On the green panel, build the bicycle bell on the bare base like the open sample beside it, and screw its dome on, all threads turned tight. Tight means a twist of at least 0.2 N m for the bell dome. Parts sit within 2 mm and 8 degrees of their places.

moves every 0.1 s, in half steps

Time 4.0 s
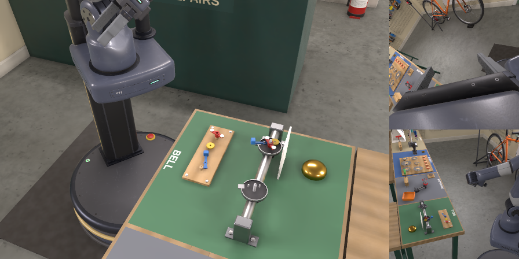C543 R444594432429559461467520592110e425524510

R496500503
B502496498
B510489498
B521480499
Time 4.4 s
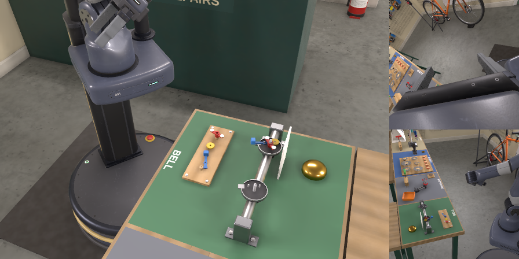C543 R443594428429558461467520592110e425524508

B531472500
B539467500
R498500504 B544464501
B547462501
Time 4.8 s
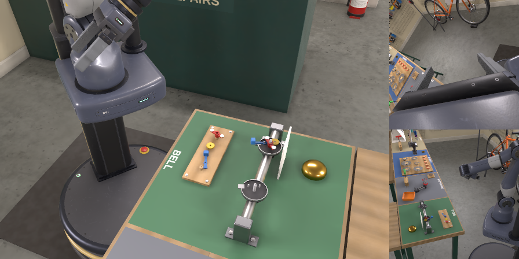C543 R437594405429559462467520592110e419524487

B545463501
B542466501
B534471501
B524479501
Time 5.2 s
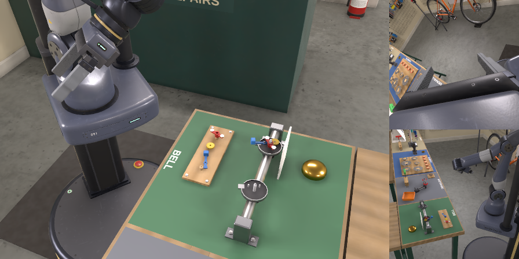C543 R434594384428558462467520592110e415524465

B514487501
hold
hold
hold
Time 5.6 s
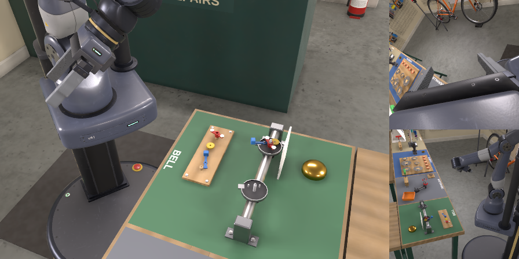C543 R433594381428558462467520592110e414524460

hold
hold
hold
hold
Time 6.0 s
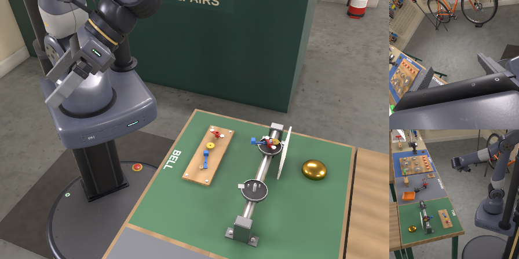C543 R433594381429558462467520592110e414523460

R510512507502494501460
R524522514503488499460
R541528522504482500460
R555530529506476501460
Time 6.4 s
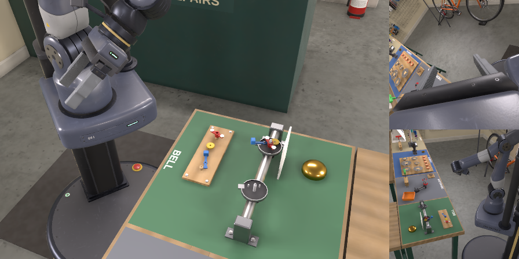C543 R440599384433559456457517589087e415523459

R569534533509472500460
R575538538509470500468
R579540543509468500500
R584538542510466498500
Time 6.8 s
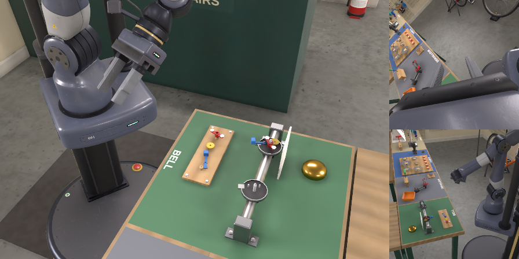C543 R458607392444562445438512577051e420524456

R584538542512466499500
R584542542511466501500
R581544539509466500500
R581546539510466498500
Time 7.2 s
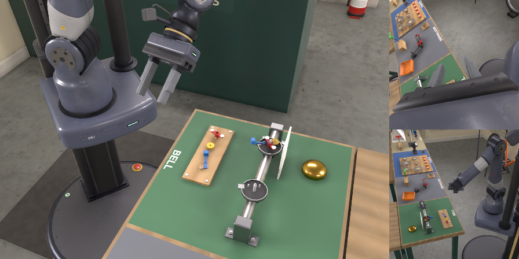C543 R477616401459566437420506559050e429524455

R579550538510466498500
R577554535512466499500
R572562530511466501500
R568568526509466500500
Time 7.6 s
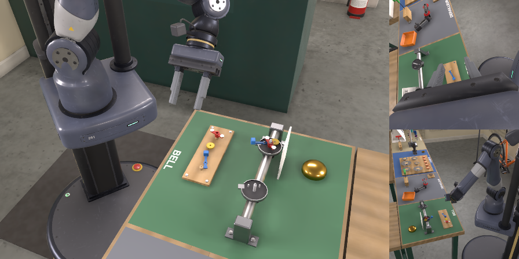C543 R494629408475570433407502537050e442527455

R558578521510466498500
R547584514510466498500
R531580506509470500500
R518572500509476500500
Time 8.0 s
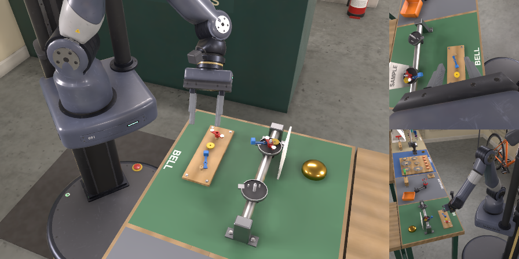C543 R503646410490575434401500514050e454532455

R506560496507480499500
R500544496505486498500
R496522498503492499500
R497506501
